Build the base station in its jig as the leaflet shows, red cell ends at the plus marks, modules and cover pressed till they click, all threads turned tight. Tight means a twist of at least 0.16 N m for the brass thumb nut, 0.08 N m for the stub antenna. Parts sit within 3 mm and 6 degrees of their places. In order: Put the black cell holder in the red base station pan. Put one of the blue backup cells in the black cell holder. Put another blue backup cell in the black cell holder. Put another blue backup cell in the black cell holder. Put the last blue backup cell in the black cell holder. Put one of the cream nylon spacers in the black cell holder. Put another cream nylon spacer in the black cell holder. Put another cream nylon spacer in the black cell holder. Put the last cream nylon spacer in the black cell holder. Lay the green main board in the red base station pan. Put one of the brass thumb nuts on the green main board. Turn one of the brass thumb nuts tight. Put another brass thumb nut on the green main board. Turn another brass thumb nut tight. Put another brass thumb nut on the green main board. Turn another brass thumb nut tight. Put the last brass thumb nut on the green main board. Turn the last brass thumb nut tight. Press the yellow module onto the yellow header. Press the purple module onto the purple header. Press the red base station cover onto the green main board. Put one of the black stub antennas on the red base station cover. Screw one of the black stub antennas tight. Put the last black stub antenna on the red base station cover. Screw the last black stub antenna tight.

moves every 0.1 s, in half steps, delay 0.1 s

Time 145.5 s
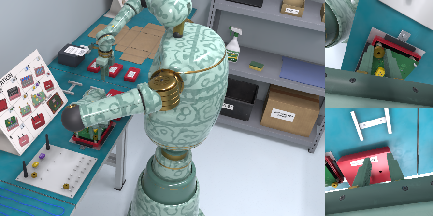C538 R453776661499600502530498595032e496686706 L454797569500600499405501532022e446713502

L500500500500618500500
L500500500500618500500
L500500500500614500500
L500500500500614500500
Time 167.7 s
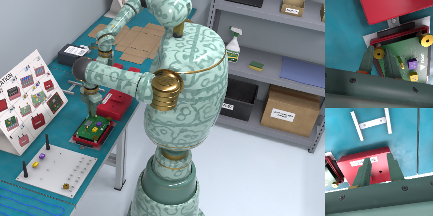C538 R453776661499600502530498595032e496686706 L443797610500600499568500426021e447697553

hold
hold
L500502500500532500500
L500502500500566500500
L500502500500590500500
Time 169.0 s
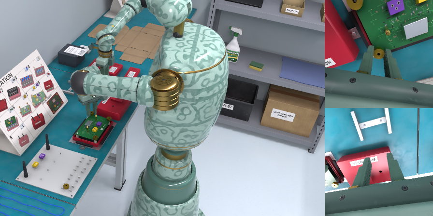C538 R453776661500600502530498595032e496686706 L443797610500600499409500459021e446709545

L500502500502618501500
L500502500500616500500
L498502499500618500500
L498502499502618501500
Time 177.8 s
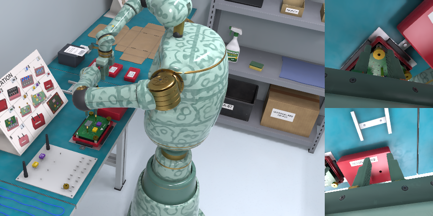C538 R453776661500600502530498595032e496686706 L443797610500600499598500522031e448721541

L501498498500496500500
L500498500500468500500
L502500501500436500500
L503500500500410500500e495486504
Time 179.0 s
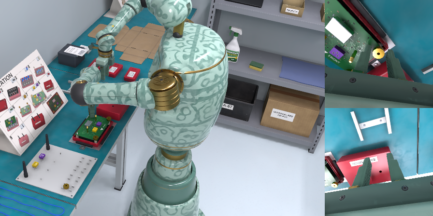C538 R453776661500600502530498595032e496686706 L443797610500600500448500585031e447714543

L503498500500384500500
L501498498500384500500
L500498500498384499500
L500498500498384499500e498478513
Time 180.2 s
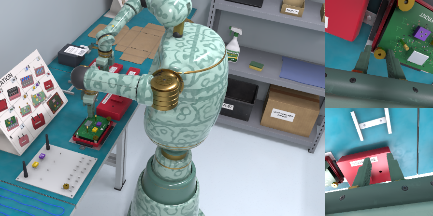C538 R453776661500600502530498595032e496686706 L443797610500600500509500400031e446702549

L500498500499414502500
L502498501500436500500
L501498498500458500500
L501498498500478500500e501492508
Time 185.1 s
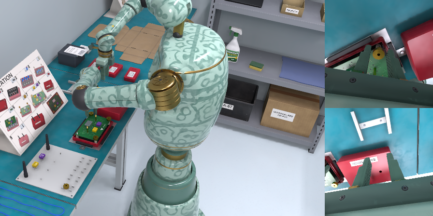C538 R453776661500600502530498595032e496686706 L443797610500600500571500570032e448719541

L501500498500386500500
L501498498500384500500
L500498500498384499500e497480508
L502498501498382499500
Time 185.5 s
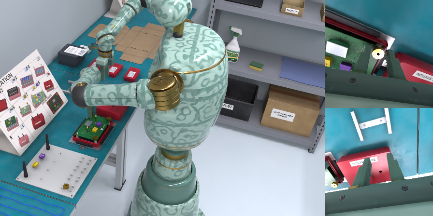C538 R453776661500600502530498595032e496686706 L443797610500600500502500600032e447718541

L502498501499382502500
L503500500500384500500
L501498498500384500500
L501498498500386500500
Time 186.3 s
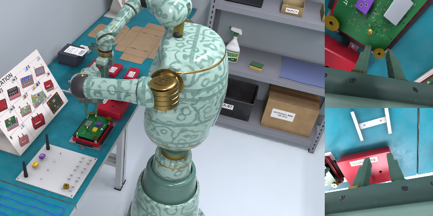C538 R453776661500600502530498595032e496686706 L443797610500600499405500468032e446709546

L501500498500384500500
L500498500500384500500e501476513
L503498500500384500500
L503498500500384500500
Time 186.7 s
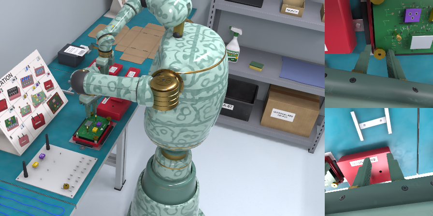C538 R453776661500600502530498595032e496686706 L443797610500600499455499411032e446706547

L501500498500386500500
L500498500500398500500
L502498501500414500500e504480515
L500498500500436500500
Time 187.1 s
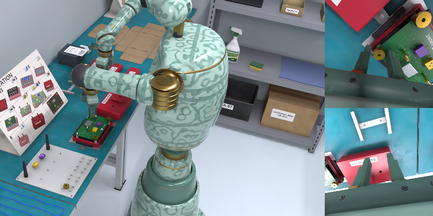C538 R453776661500600502530498595032e496686706 L443797610500600500545500411032e447700551

L501500498500458500500
L501498498500478500500
L501498498500494500479
hold
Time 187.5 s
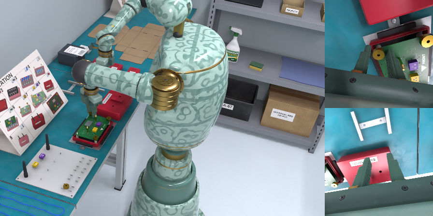C538 R453776661500600502530498595032e496686706 L443797610500600500568500427032e447699551

hold
hold
L502500501500506500500
L502500501500532500500
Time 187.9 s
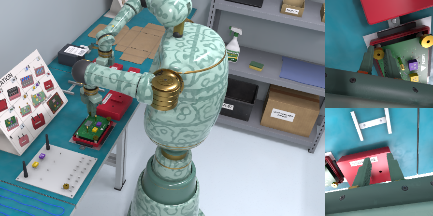C538 R453776661500600502530498595032e496686706 L443797610500600500568500427020e447699551

L500500500500564500500
L500500500500590500500
L500500500500608500500
L500500500501614498500e498520489
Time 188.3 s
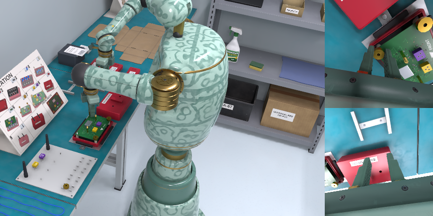C538 R453776661500600502530498595032e496686706 L443797610500600499519499402020e446703549

L500500500501616498500
L499500502500616500500
L499500502502616501500
L499500502503616500500
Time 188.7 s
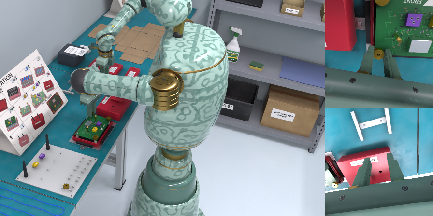C538 R453776661499600502530498595032e496686706 L443797610500600499436499423020e446708546

L499500502501616498500
L500500503502616501500e500514493
L500500503502616501500
L500500503501616498500
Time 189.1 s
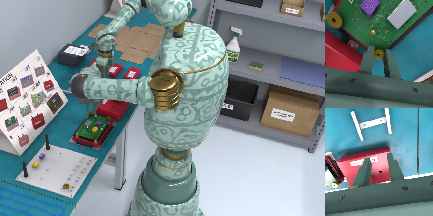C538 R453776661500600502530498595032e496686706 L443797610500600499400500503020e446712544

L503500502501616498500
L503500502503616500500
L503500502501618498500
L504500501500616500500e502510497
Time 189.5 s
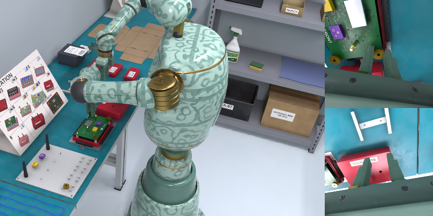C538 R453776661500600502530498595032e496686706 L443797610500600499431500573020e447715543

L504500501500614500500
L503500500500616500500
L502500501501618498500
L501500498501618498500
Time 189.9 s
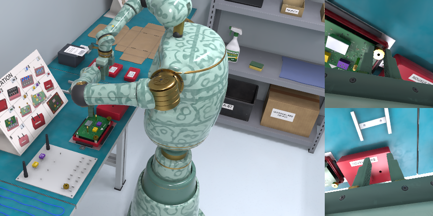C538 R453776661500600502530498595032e496686706 L443797610500600499525501597020e448719542

L501500498500614500500
L501500498500600500500e501506496
L501500498500588500500
L500500497500564500500
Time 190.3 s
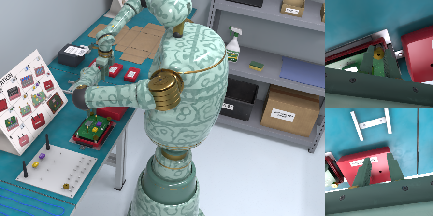C538 R453776661500600502530498595032e496686706 L443797610500600499584501555020e448721541

L500500497500544500500
L500500497500522500500
hold
hold
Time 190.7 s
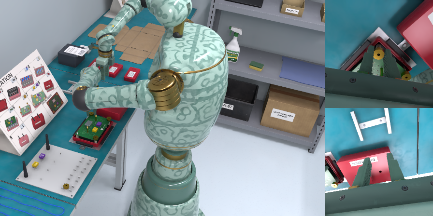C538 R453776661499600502530498595032e496686706 L443797610500600499598500522020e448722541

L500500497500500500511
hold
hold
hold
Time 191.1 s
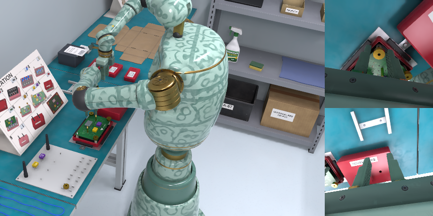C538 R453776661500600502530498595032e496686706 L443797610500600499598501521031e448722541

L502500501500494500500
L502500501500468500500
L502498501500436500500
L500498500500408500500
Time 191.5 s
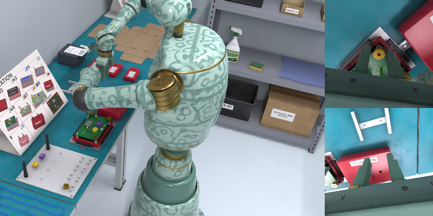C538 R453776661500600502530498595032e496686706 L443798610500600499592500538031e448721541

L500498500500392500500e496484502
L500498500500386500500
L503500500500384500500
L501500498500384500500
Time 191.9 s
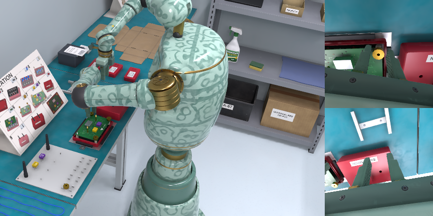C538 R453776661500600502530498595032e496686706 L443797610500600499535501594031e447718542

L500498500500382500500
L500498500500382500500e497480508
L503500500500386500500
L503498500500384500500
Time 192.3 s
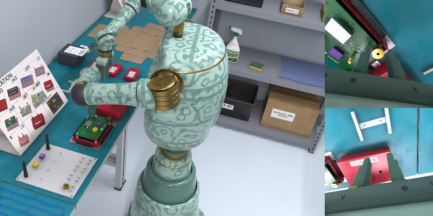C538 R453776661500600502530498595032e496686706 L443797610500600500448500585031e447715543

L502498501498384499500
L500498500498384499500
L501500498500382500500
L503500500500384500500e497478510
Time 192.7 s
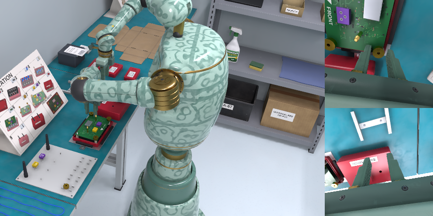C538 R453776661500600502530498595032e496686706 L443797610500600500401500513031e446712544

L500498500498384499500
L500498500498384499500
L503498500500384500500
L503498500500384500500
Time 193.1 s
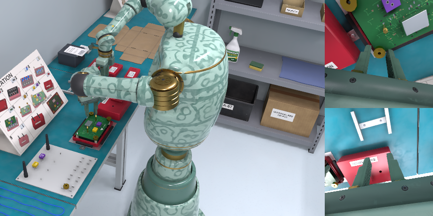C538 R453776661500600502530498595032e496686706 L443798610500600499428500430031e446708546

L501500498500384500500
L500500500500384500500e501476516
L502498501500386500500
L500498500500400500500
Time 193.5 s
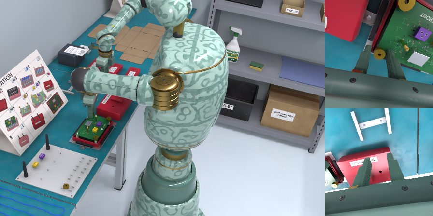C538 R453776661500600502530498595032e496686706 L443798610500600500499500400031e446704548

L503498500500416500500
L501498498500434500500
L501500498498456499500
L500500500500478500500
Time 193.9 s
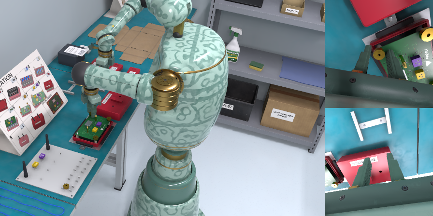C538 R453776661500600502530498595032e496686706 L443797610500600500563500423031e447700551

L500498500500494500480
hold
hold
hold
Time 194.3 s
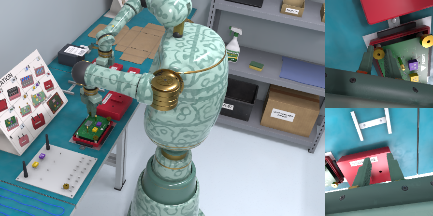C538 R453776661500600502530498595032e496686706 L443797610500600499568499427022e447700551

L502500501502506501500
L502500501502532501500
L502500501500562500500
L500500500500590500500
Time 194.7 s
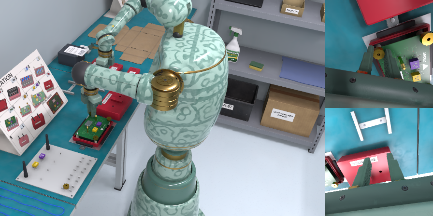C538 R453776661500600502530498595032e496686706 L443797610500600499560500420022e447701551

L500498500501608498500e497518488
L500498500501614498500
L500500500502614501500
L500498500502616501500
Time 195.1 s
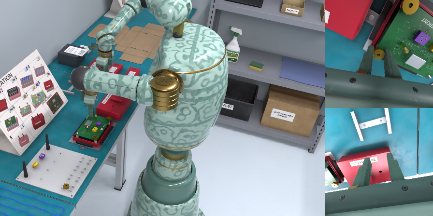C538 R453776661500600502530498595032e496686706 L443797610500600499475499403022e446706547

L500498500501616498500
L500500500501614498500e501516491
L500500500502614501500
L500498500502616501500
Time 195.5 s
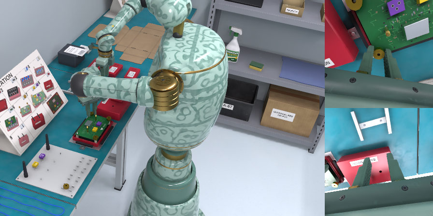C538 R453776661500600502530498595032e496686706 L443798610500600499415500448022e446709546

L502498501500616500500
L502500501500616500500
L502500501500616500500
L502500501501616498500
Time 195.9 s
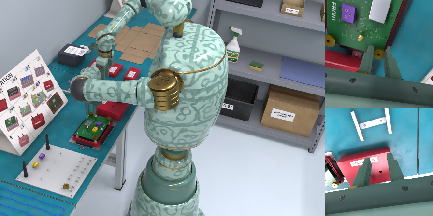C538 R453776661500600502530498595032e496686706 L443798610500600499410500544022e447714543

L502500501501616498500e501510496
L502500501500618500500
L503500500500616500500
L503500500500616500500
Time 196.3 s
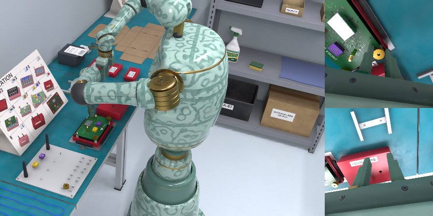C538 R453776661500600502530498595032e496686706 L443798610500600499478501598021e447717542

L501500498500618500500
L501500498500614500500
L501500498500612500500
L500500497500602500500e502506497
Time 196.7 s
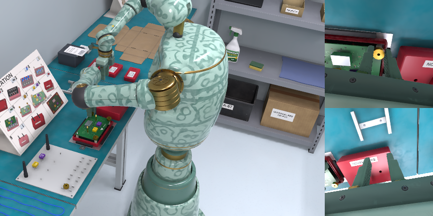C538 R453776661499600502530498595032e496686706 L443798610500600499562501579021e448721541

L500500497500586500500
L498500499500564500500
L498500499500546500500
L498500499500526500500
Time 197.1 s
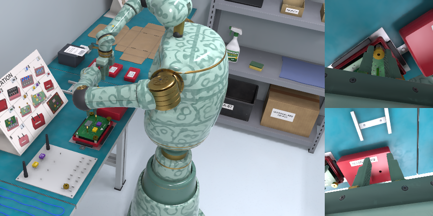C538 R453776661499600502530498595032e496686706 L444798610500600499593501536021e448721541

hold
hold
L500500497500502500510
hold
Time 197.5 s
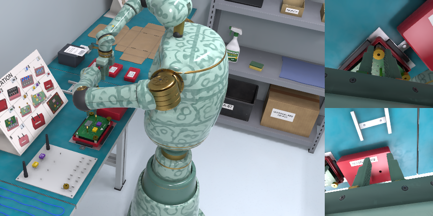C538 R453776661499600502530498595032e496686706 L444798610500600499597500525023e448722541

hold
L500498500
L500496500
L501480498
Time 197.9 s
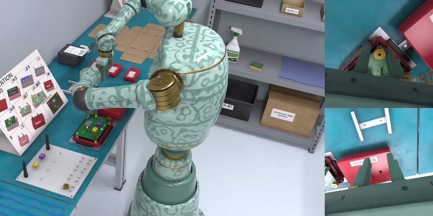C538 R453776661500600502530498595032e496686706 L443798610500600499597500525032e448722541

L501462496500494500500
L498444476500472500500
L498436452500446500500
L497450429500422500500
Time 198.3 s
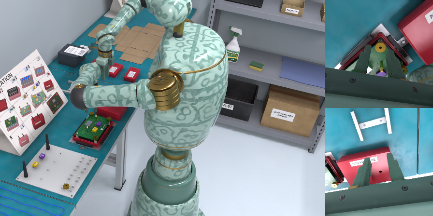C538 R453776661500600502530498595032e496686706 L443788606500600500592500539032e444714534

L495476415500406500500e483456424
L492494408498398499500
L492504408500398497500
L493508407498396499500
